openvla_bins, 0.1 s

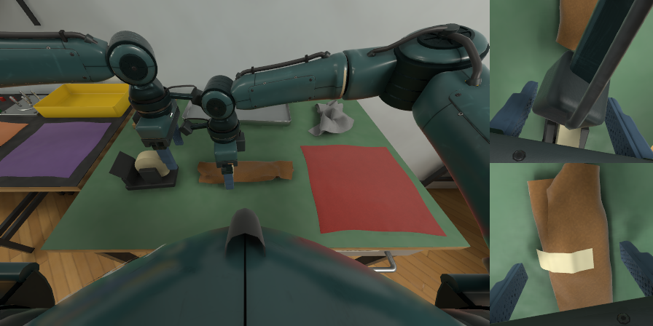R -45 15 481, 0 65 76, -11 -76 64, 100. L -171 -26 429, 0 64 77, 5 77 -64, 71. Base. Head 0 50. Camera 1228, 0 -64 -77

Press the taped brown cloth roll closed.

128 129 130 128 128 128 232 128 128 128 128 128 128 164 128 128 128 128 128
